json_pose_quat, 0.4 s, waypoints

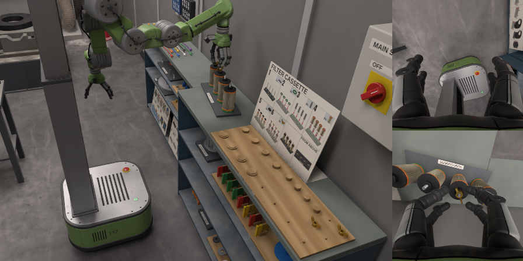R 624 -44 945, -1 0 -100, -9 100 0, 30, tips 19 -24 146, 18 23 147, -18 24 146, -18 -24 147. L 74 433 606, 0 0 -100, 93 -36 0, 126, tips 18 74 147, 18 -74 147, -18 -74 147, -18 74 147. Base. Camera -67 -1460 1622, 31 76 -57, 93 -36 3
{"right": {"position": [0.624, -0.044, 0.945], "rotation": [0.004, 0.047, -0.999, 0.000], "gripper": 0.030, "thumb": [0.019, -0.024, 0.146], "index": [0.018, 0.023, 0.147], "middle": [-0.018, 0.024, 0.146], "ring": [-0.018, -0.024, 0.147]}, "left": {"position": [0.074, 0.433, 0.606], "rotation": [0.002, 0.825, 0.564, 0.000], "gripper": 0.126, "thumb": [0.018, 0.074, 0.147], "index": [0.018, -0.074, 0.147], "middle": [-0.018, -0.074, 0.147], "ring": [-0.018, 0.074, 0.147]}, "base": [0.000, 0.000, 0.000]}

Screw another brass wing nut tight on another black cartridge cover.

{"right": {"position": [0.632, -0.038, 0.945], "rotation": [0.001, 0.051, -0.999, -0.001], "gripper": 0.029, "middle": [-0.018, 0.023, 0.146], "ring": [-0.018, -0.023, 0.147]}, "left": {"position": [0.074, 0.432, 0.607]}, "base": [0.000, 0.001, 0.000]}
